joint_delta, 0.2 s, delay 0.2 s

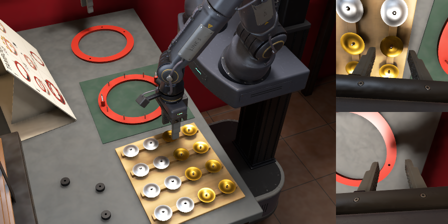R joints 20 27 -7 99 -21 47 -24, 430 -402 910, 0 0 -100, 21 -98 0, 44. L joints 9 27 0 126 -42 30 31, 355 252 861, 0 0 -100, 5 -100 0, 56. Torso joints 528. Camera 681 1041 1766, -27 -66 -70, -93 37 0

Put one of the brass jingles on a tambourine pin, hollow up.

R499500500500500500501500 L494529481499478471519500
